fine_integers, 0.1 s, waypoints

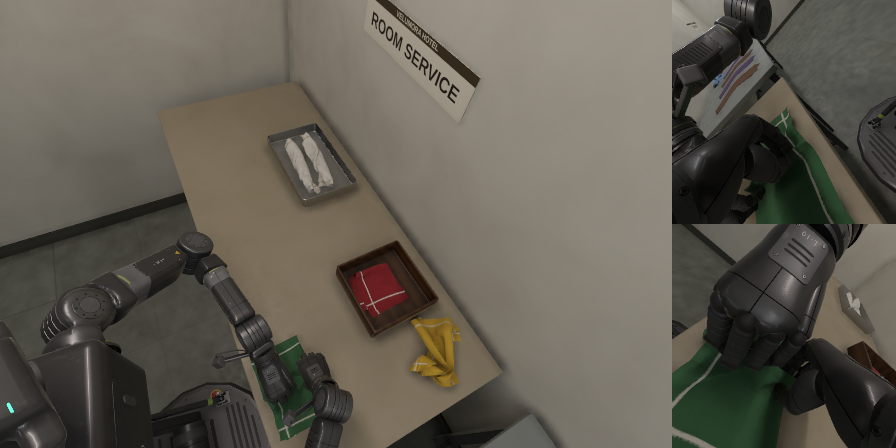R 416 19 813, 0 2 -100, -6 100 2, 17, tips 16 36 121, 21 65 124, 4 69 124, -13 68 122, -28 70 109. L 325 19 831, 9 -1 -100, -6 100 -2, 0, tips 17 -45 122, 22 -59 125, 3 -57 125, -13 -53 122, -27 -55 109. Base. Camera 341 -154 1875, 28 49 -82, 92 -39 8
41649,1898,81336,-920,31390,327,1651,1604,3578,12140,2117,6548,12377,396,6910,12402,-1263,6793,12175,-2792,7036,10914,32488,1873,83080,-873,30483,-241,0,1690,-4464,12187,2222,-5912,12517,336,-5658,12474,-1277,-5320,12171,-2707,-5463,10868,0,0,0

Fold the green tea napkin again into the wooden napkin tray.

41630,1787,81108,-911,31444,150,1924,1507,3154,12343,2119,6442,12350,395,6795,12477,-1263,6503,12175,-2790,6709,10913,32546,1869,83093,-848,30534,-274,0,1868,-6808,10961,2051,-4286,11876,411,-4825,12088,-1277,-5396,12169,-2720,-5546,10870,29,-16,-2
